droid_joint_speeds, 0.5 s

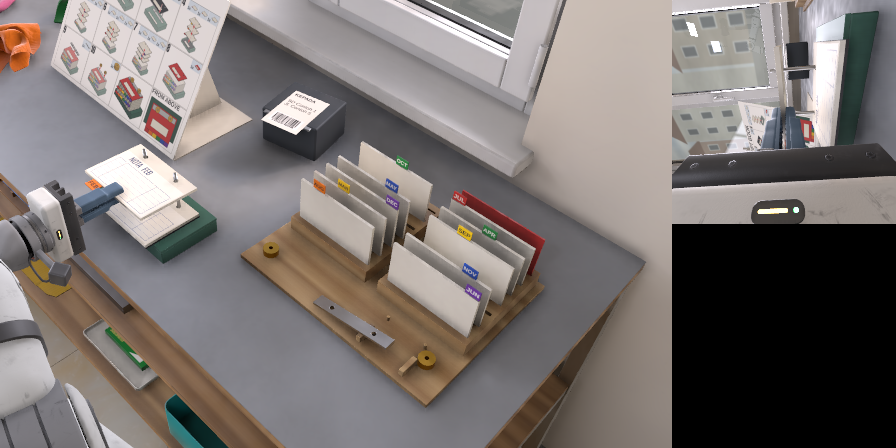R joints -66 61 111 -104 87 83, 461 378 92, 99 -17 -2, -2 0 -100, 4. Torso joints 480. Camera -30 -309 826, 62 36 -70, 56 -83 6

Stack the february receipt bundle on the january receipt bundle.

[0.02, 0.01, -0.01, 0.02, -0.26, 0.00, 0.87, 0.000]
